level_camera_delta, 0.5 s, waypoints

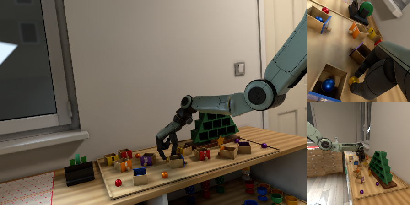R 30 356 965, 0 100 0, -99 0 13, 7, tips 19 37 149, 21 73 151, 8 53 83, -13 49 74. Base. Camera 391, -1 10 99, 100 10 0

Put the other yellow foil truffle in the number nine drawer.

R503468499497502501493t501505499i501496498m500500500r500500500
